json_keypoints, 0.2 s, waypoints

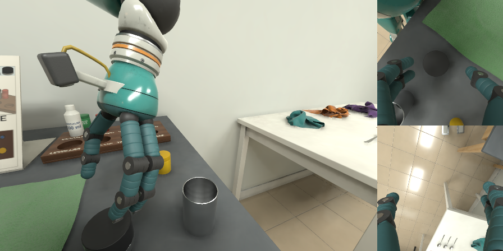R 394 -196 1211, 0 0 -100, 0 100 0, 126, tips 0 -75 146, 12 74 147, -12 74 147. L 203 247 946, -41 -7 -91, -17 99 1, 80, tips 0 49 146, 12 -48 147, -12 -48 147. Base. Head 46 21. Camera 173 67 1079, 65 67 -35, 72 -70 0
{"right": {"points": [393.6, -195.9, 1331.0, 393.9, -268.7, 1210.9, 393.9, -122.6, 1211.1], "thumb": [0.0, -74.9, 145.6], "index": [11.5, 73.6, 146.7], "middle": [-11.5, 73.6, 146.7]}, "left": {"points": [252.0, 254.8, 1054.7, 194.0, 296.3, 945.9, 211.3, 197.4, 945.3], "thumb": [0.0, 49.3, 145.7], "index": [11.5, -48.3, 147.0], "middle": [-11.5, -48.2, 146.9]}, "base": [0.0, 0.0, 0.000], "head": [0.799, 0.360]}

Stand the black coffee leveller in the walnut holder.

{"right": {"points": [393.5, -195.7, 1331.1, 393.8, -268.5, 1211.0, 393.8, -122.4, 1211.2]}, "left": {"points": [247.0, 250.2, 1041.4, 189.2, 289.0, 931.3, 211.0, 190.0, 931.7], "thumb": [0.0, 50.1, 145.7], "index": [11.5, -48.1, 147.0], "middle": [-11.5, -48.1, 146.9]}}
